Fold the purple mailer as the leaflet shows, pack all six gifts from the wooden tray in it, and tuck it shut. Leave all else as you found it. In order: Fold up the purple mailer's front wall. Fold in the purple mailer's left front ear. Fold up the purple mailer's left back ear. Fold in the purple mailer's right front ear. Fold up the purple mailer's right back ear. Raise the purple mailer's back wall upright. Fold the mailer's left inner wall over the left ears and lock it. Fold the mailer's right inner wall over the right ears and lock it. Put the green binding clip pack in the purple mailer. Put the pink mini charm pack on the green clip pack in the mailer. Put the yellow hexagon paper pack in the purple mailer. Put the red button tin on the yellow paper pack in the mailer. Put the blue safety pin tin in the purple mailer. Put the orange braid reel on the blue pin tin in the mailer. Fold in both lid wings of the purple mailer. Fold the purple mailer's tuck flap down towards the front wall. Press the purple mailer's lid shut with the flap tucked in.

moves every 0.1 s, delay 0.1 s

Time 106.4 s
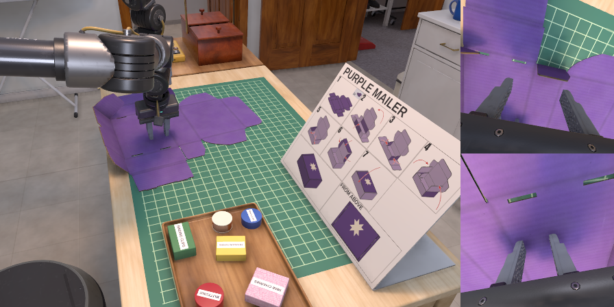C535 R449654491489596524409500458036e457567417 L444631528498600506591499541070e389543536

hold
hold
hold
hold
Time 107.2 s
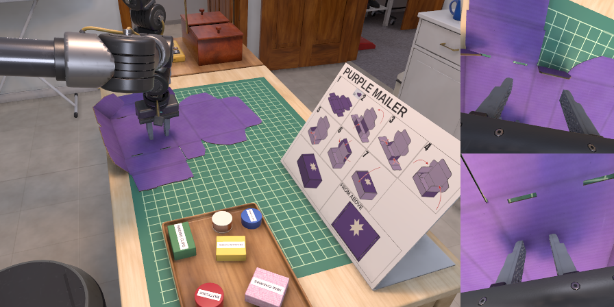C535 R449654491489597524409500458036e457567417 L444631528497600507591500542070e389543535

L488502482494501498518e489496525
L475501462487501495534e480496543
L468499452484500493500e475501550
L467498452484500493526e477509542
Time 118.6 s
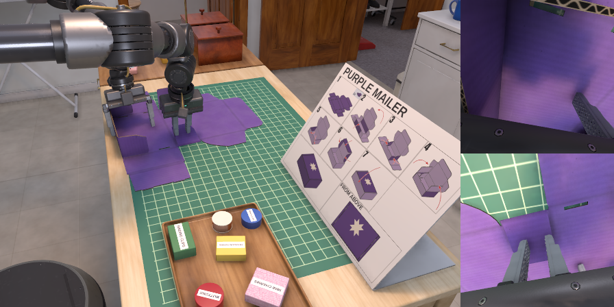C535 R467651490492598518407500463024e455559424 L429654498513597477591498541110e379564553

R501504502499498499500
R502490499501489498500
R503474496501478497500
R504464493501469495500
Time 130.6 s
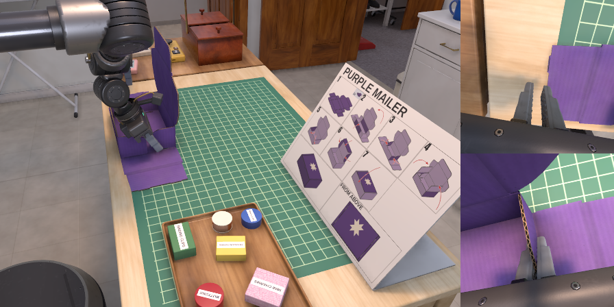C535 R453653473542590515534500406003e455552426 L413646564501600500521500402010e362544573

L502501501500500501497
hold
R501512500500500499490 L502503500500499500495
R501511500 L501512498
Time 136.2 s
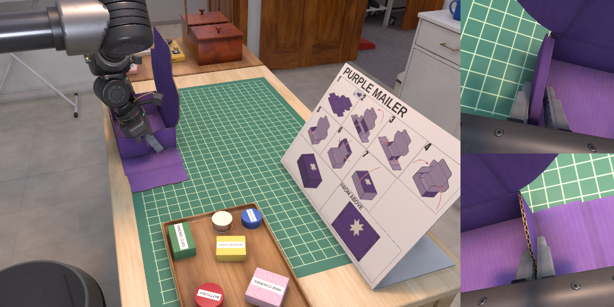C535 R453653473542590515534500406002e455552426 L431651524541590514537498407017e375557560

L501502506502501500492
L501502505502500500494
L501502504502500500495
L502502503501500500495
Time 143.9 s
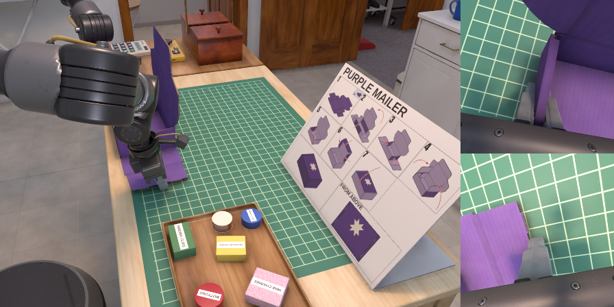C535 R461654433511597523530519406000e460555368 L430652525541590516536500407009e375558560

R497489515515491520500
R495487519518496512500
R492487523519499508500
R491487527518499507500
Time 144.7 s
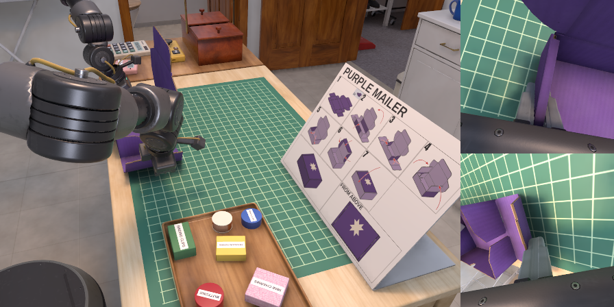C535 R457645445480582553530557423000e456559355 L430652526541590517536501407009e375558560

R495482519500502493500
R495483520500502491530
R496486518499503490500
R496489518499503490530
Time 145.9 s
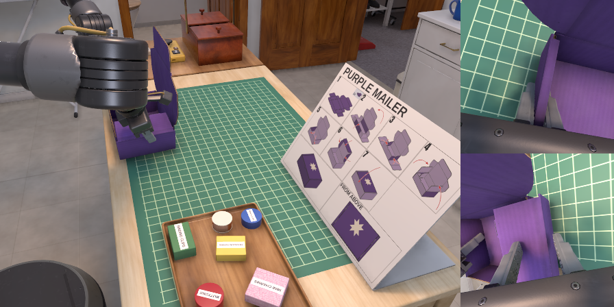C535 R448637470511586550538543418046e462555379 L430652525541589516536501407009e375558560

R501517510485503490500e499488565
R504517505485504490500
R505518501485504489500
R506520500486504488492
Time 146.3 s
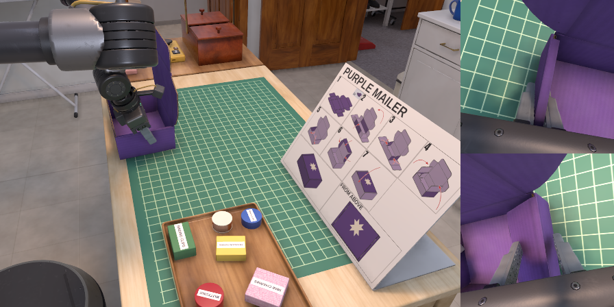C535 R448643474525591533538522410047e461551403 L430652525541590516536501407009e375558560

R506523501487504489500
R506523502489503490486
R505518500493502494500
R504510498497501498485
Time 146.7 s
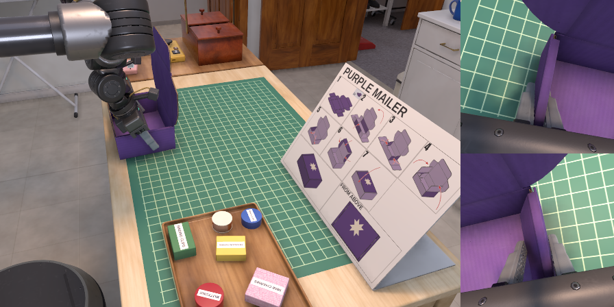C535 R449651474540590517536501407033e456554423 L430652525541590516536500407009e375558560

R504506496
R504505494499500500490
R504505493498500500490
R504504493497500500490
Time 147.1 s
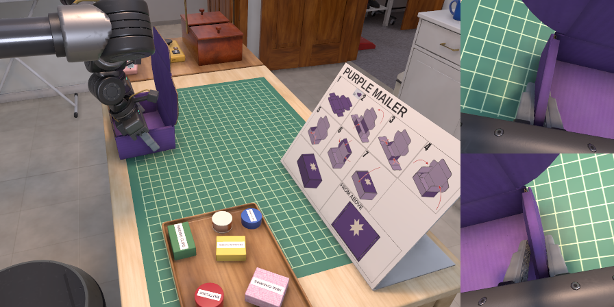C535 R450651473541590518536502407022e456555424 L430652525541590516536500407009e375558560

R504504494497500500490
R503503496497500500491
R503503497498500500493
R502503499498500500495
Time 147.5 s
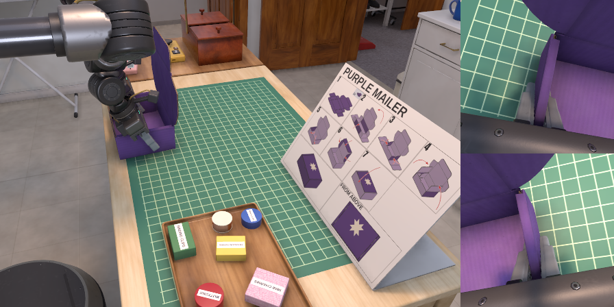C535 R451651472541590516536501407009e456554423 L430652525541590516536501407009e375558560

R502503500499500501495
hold
hold
R502503500500500501506
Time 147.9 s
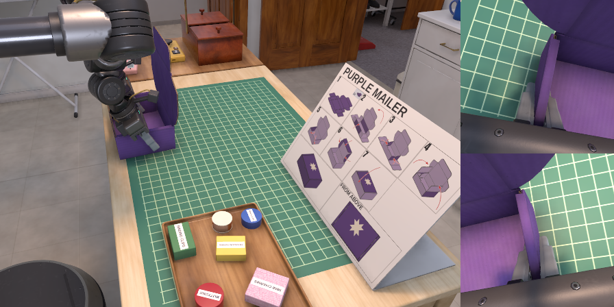C535 R451651472541590516536500407009e456554423 L430652525541590516536500407009e375558560

R502506500500500500500
R502509499
R502512499500500499500
R502514499500500499506
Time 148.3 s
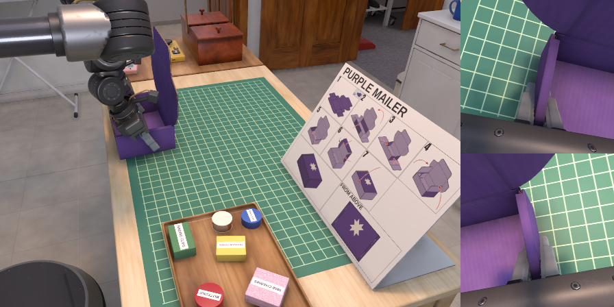C535 R451651472542590516536500407010e456554423 L430652525541590516536500407009e375558560

R502515499500500499500
R502516499501500498506
R502516499
R502516499501500497500
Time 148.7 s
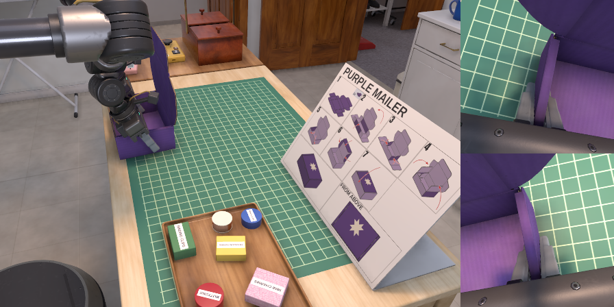C535 R450652472541590516536500407010e456555424 L430652525541590516536500407009e375558560

R502516500502500496500
R502517500502500495500
hold
hold
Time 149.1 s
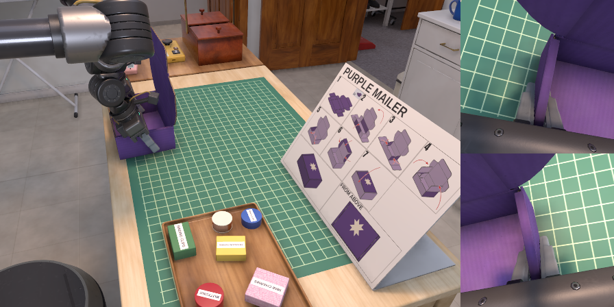C535 R450652472541590516536500407010e456556423 L430652525541590516536501407009e375558560

hold
R502515499502500495517 L503508499501500495517
R502513499 L503506499
R502509499 L503502499
R501502499 L501495499
R496483497502500496500e498484508 L494477497501500498500
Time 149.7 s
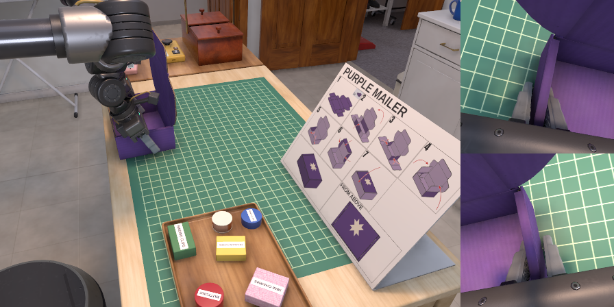C535 R450652472541590515536500407026e456555423 L430652525542589516536500407023e375558560

R490464495501500498500e495460512 L487458496499499500500
R487453493500500500500e495451508 L482449498496497503500
R487456491499500502509e497457498 L480454502493494504500
R494467487498500505500 L484467508491490505500
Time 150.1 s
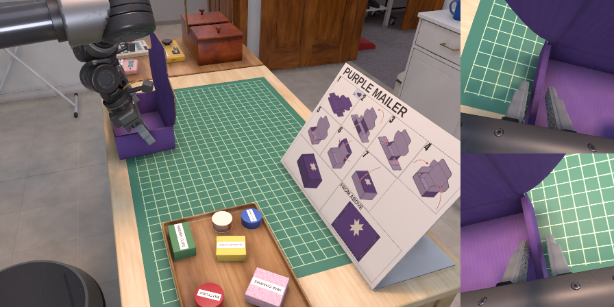C535 R447641470541590516536500407027e455543426 L426639524541590515537499407026e373548562

R502480480497500509529 L488479512489487505500
R511492467495501513500 L492486514487485505500
R517499454494502517527 L492490514488485505500
R520503444494502518500 L491491513488485505500
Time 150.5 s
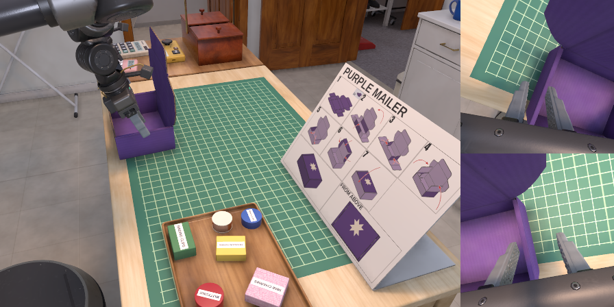C535 R448631462531594511535500406057e458534414 L421628529534594508552488416026e366540570

R523504439494502518513e506502426 L491491513489485505503
R525507436495501514500 L491491515489485506500
R525507438497501509500 L491492515489485506500
R525509438499501505500 L491492515489485507500
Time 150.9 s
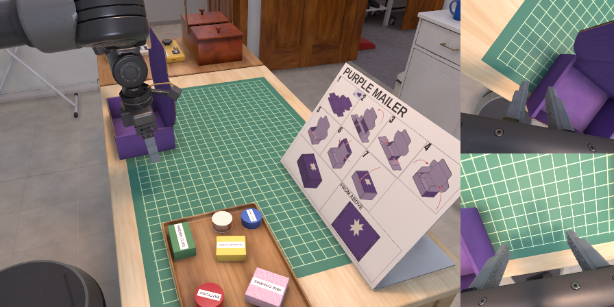C535 R457633438509600503533500406084e461535384 L417624534526597499570480431026e358539576

R526509436499502502500 L491492515490485507500
R526510437e485507445 L492492514490485507500
R525510438e482509446 L491492514490485508500
R523509443 L491492514491485509500
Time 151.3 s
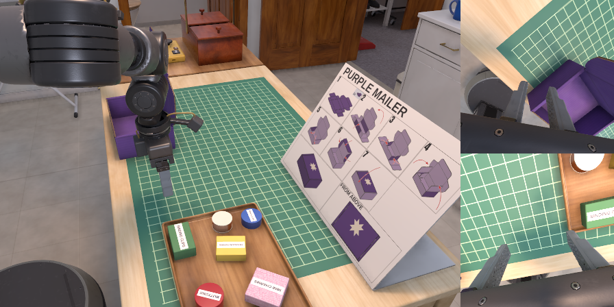C535 R468636413504600501531500405084e457539359 L414621540518598489584479451029e351539580

R521508448500501500500 L492492514492486508500
R518507456e484512469 L495495509495491505500
R514505465e487511476
R508503480499501499500e493509488
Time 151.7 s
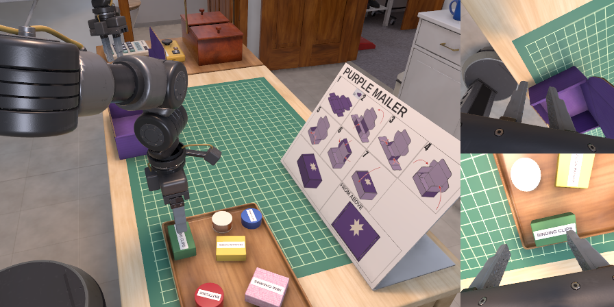C535 R477640392504600502530501405084e450543342 L410618545511597481594483469029e348539583

Re497503496 L500501500500500500500e501496499
R500501500 Le501498499
hold
R500500500500500500500
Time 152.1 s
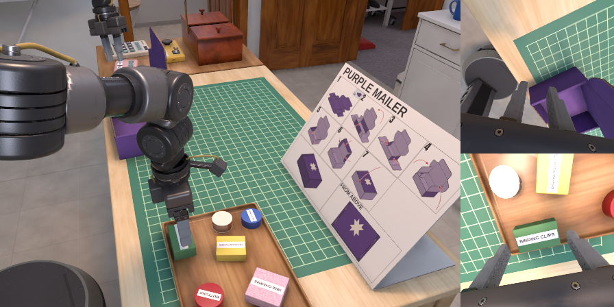C535 R479640387505600501530500404084e448545338 L410618545511597481594483470029e348538582

hold
hold
hold
hold
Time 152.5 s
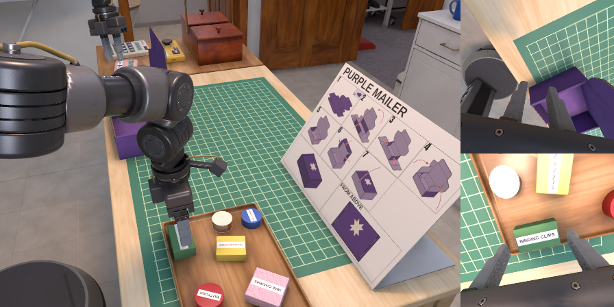C535 R479640387505600501530500404084e448545338 L410618545511597481594483470029e348538582

R499499500 L498499500
hold
hold
hold
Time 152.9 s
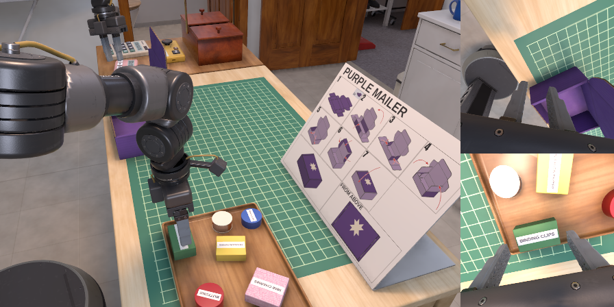C535 R479640387505600501530500404084e448545338 L410618545511597481594483470029e347538583

hold
R497516500499499503500
R495530500499499505500
R496534500499499504500
R498526500
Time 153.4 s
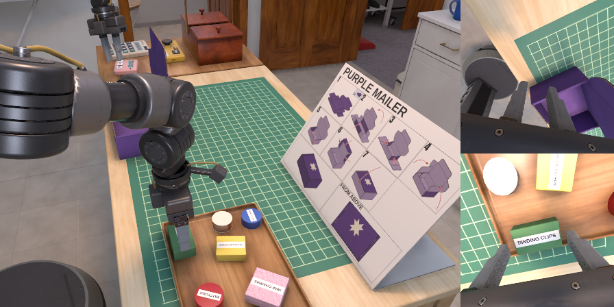C535 R478646387501600500530500405084e449547341 L410618545511597481594483470029e347538583

R499514500
hold
R500500500
R500500500500500500483
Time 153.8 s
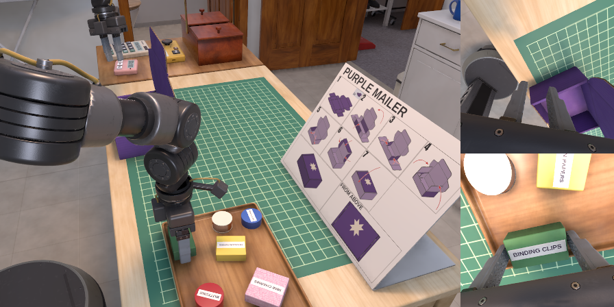C535 R477653387500600500531500405084e451551343 L410618545511597481594483470029e347538583

hold
hold
hold
hold
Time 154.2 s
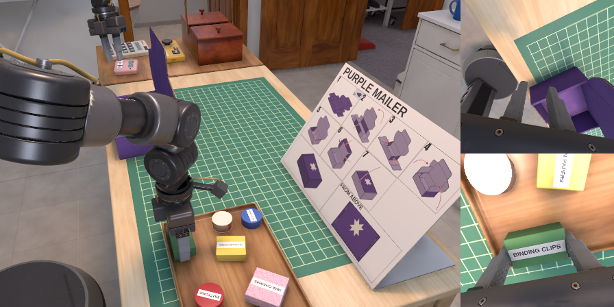C535 R477653387500600500531500405073e451551343 L410618545511597481594483470029e347538583

hold
R499482501500501500500
R498466504500503500490
R495464513500509500500
R490474523500516500500
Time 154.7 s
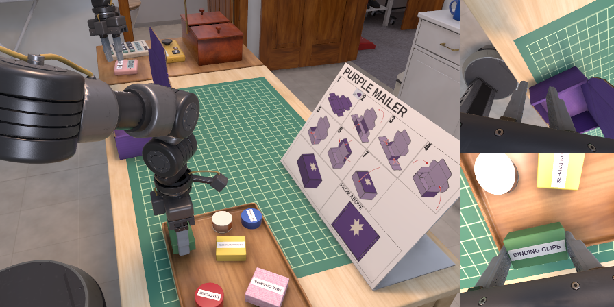C535 R477647387500600500529500404073e450548341 L410618545511597481594483470029e347538583

R484483538500526500500e512489524 L500500501
R480489549500534501500e516492532
R478491556500539501500e519494542
R476492556500540501500
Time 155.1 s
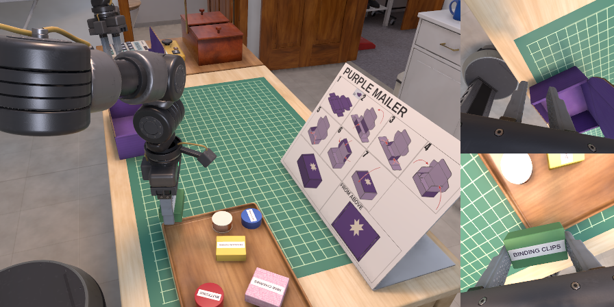C535 R471639401500600500496500400073e453544349 L410617545511597481594483470029e347538583

R476491557500541500500
R475493556500540500500
R475491560500540500500e512489558
R474492563500537500500e508486566
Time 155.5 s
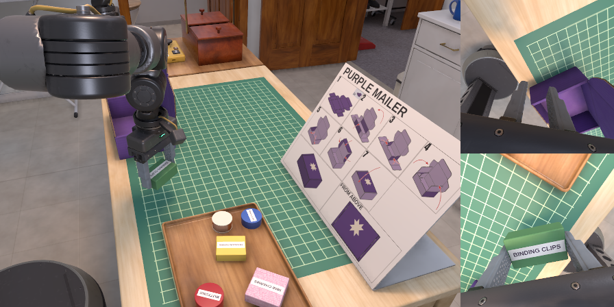C535 R461635423500600500444500417073e460543368 L410618545511597481594483470029e347538583

R475494565500530500500e504489568
R474496566500522500500
R475498566501515500500e494494570
R475499565501510500500e489491568
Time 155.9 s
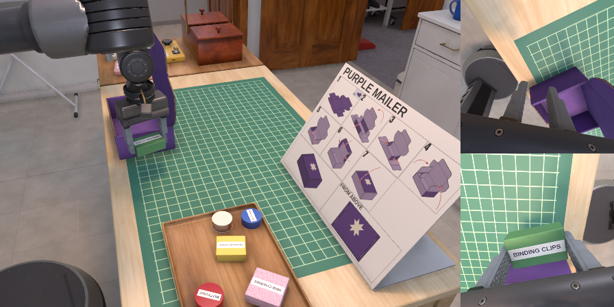C535 R451633449500600499414500448073e462539395 L410618545511597481594483470029e347538583

R476499565501507500500e484495567
R476499564500506500500
R478500558500506500500
R481500550501505500500
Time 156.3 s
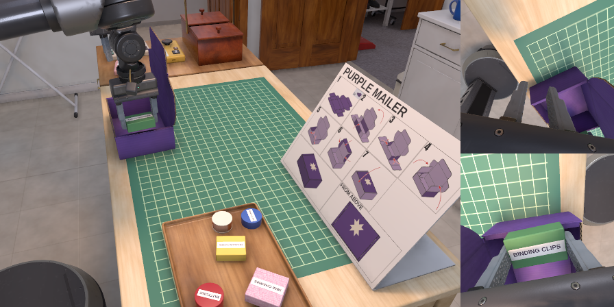C535 R441633475500600499409500459073e455538422 L410618545511597481594483470029e347538583

R486503539501504500500
R490507529
R494520517
R497532508500501500500e495520512
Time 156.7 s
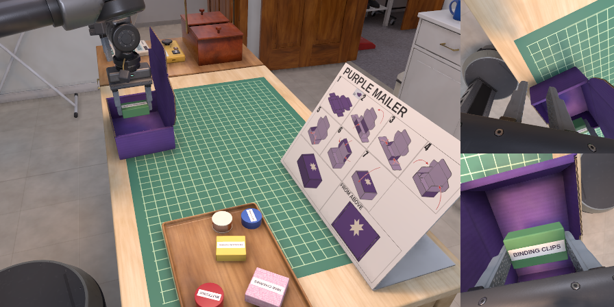C535 R434634492500600500407500464073e448541438 L410618545511597481594483470029e347538583

R499538502
R500536501
R500530499
R500521499
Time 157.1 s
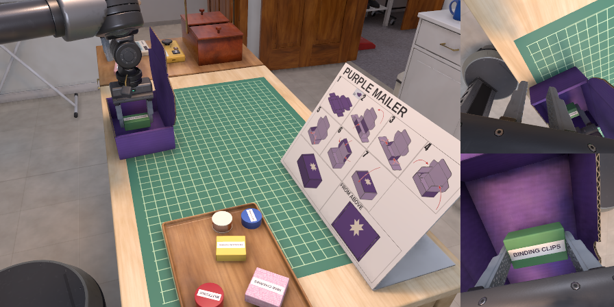C535 R433648494499600499406499465073e446550442 L410618545511597481594483470029e347538583

R500510500
R500503500501500500515
R500500500
R500500499500500500500
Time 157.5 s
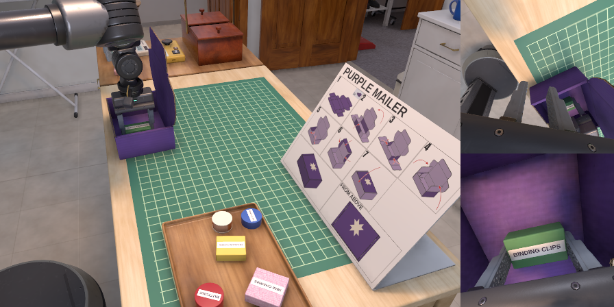C535 R433653494500600500406500465073e446555442 L410618545511597481594483470029e347538583

hold
hold
hold
R500496500
R500478500
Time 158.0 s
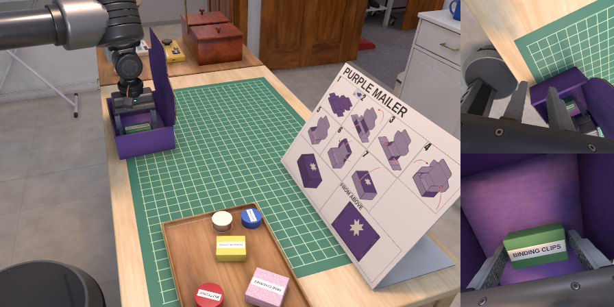C535 R433653494500600500406500465088e446555442 L410618545511597481594483470029e347538583

R500459500
R500454499
R500461497e502471494
R503475490500499500500e504478490
